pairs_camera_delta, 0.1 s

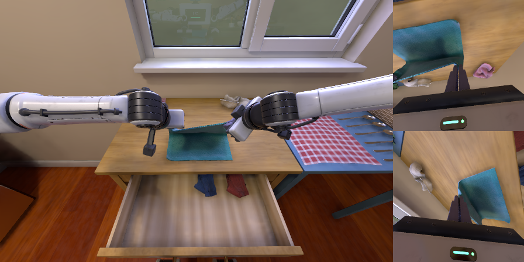R 122 -21 530, -17 8 98, -63 76 -17, 3. L -100 -21 527, 0 8 100, -100 0 0, 4. Base. Head 0 45. Camera 1290, 0 -71 -71

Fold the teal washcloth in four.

R: position x=+1 y=+19 z=-4 rotation rx=+0.0 ry=+0.2 rz=+0.2 grip=-3 | L: position x=-3 y=+18 z=-3 rotation rx=-0.1 ry=-0.6 rz=+0.2 grip=-4 | base forward=+0 left=+0 turn_left=+0.0
